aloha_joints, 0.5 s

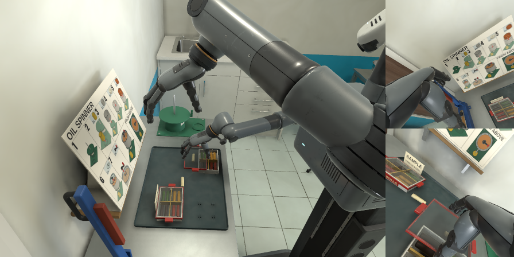R joints -33 37 0 125 16 -50 29, 401 -402 70, 6 0 -100, 98 -20 6, 96, tips 17 -14 121, 29 105 124, 6 106 124, -18 104 121. L joints 119 42 -76 79 -92 88 -116, 535 -76 537, 0 0 -100, -100 0 0, 96, tips 17 13 122, 29 -106 123, 6 -107 125, -18 -107 121. Torso joints 758. Camera 592 439 859, -16 -79 -59, -98 18 3
[2.076, 0.726, -1.319, 1.385, -1.609, 1.532, -2.022, 1.00, 0.017, 0.013, 0.122, 0.029, -0.106, 0.123, 0.006, -0.107, 0.125, -0.018, -0.107, 0.121, -0.580, 0.639, 0.006, 2.185, 0.271, -0.871, 0.503, 1.00, 0.017, -0.014, 0.121, 0.029, 0.105, 0.124, 0.006, 0.106, 0.124, -0.018, 0.104, 0.121, 0.758]

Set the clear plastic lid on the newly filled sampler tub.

[2.076, 0.723, -1.320, 1.382, -1.610, 1.530, -2.023, 1.00, 0.017, 0.013, 0.122, 0.029, -0.106, 0.123, 0.006, -0.107, 0.125, -0.018, -0.107, 0.121, -0.809, 0.571, 0.039, 2.272, 0.216, -0.742, 0.465, 1.00, 0.017, -0.011, 0.122, 0.029, 0.105, 0.124, 0.006, 0.106, 0.124, -0.018, 0.102, 0.121, 0.758]
